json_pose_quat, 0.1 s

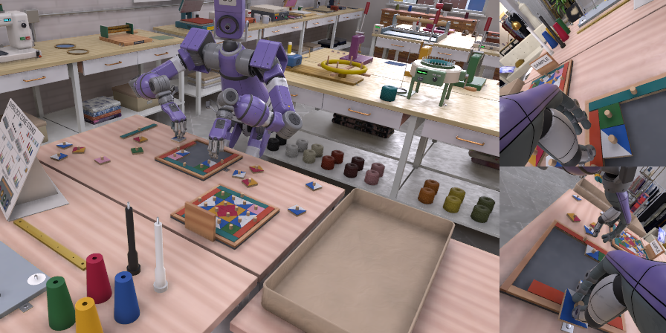R 457 -33 70, 0 0 -100, 29 96 0, 5, tips 15 36 125, 24 54 125, 7 57 125, -10 41 65. L 519 189 68, -2 2 -100, -97 -23 1, 23, tips 15 -28 124, 24 -66 125, 6 -66 125, -10 -40 66. Base. Camera 1781 924 777, -81 -37 -46, -45 89 7
{"right": {"position": [0.457, -0.033, 0.070], "rotation": [0.002, -0.149, -0.989, 0.002], "gripper": 0.005, "thumb": [0.015, 0.036, 0.125], "index": [0.024, 0.054, 0.125], "middle": [0.007, 0.057, 0.125], "ring": [-0.010, 0.041, 0.065]}, "left": {"position": [0.519, 0.189, 0.068], "rotation": [0.003, -0.785, 0.620, 0.012], "gripper": 0.023, "thumb": [0.015, -0.028, 0.124], "index": [0.024, -0.066, 0.125], "middle": [0.006, -0.066, 0.125], "ring": [-0.010, -0.040, 0.066]}, "base": [0.000, 0.000, 0.000]}

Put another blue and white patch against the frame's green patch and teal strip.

{"right": {"position": [0.494, 0.003, 0.070], "rotation": [-0.002, -0.168, -0.986, 0.000], "gripper": 0.002, "thumb": [0.015, 0.038, 0.124], "middle": [0.007, 0.056, 0.125], "ring": [-0.010, 0.041, 0.064]}, "left": {"position": [0.519, 0.229, 0.069], "rotation": [0.003, -0.818, 0.576, 0.008], "thumb": [0.015, -0.027, 0.124], "middle": [0.006, -0.065, 0.125]}}
